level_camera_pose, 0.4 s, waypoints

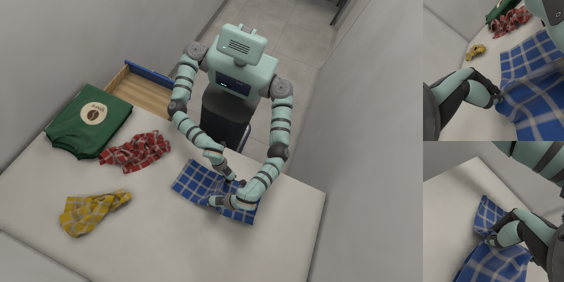R 174 1020 324, 0 100 0, 76 0 -65, 0, tips 12 29 105, 18 43 106, 3 42 106. L 111 1001 206, 0 100 0, 100 0 -5, 0, tips 14 -29 105, 18 -41 105, 3 -39 105. Base. Camera 1898, 9 89 45, 99 -10 0
R543755331500600500576500435000t500500500i500500500m500500500 L528750302500600500600500495000t500500500i500500500m500500500 B500500500

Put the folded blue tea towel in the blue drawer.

R545719346500600500579500439000t507541476i497473484m503484490 L532713314500600500600500501000t505462478i497525485m502513492
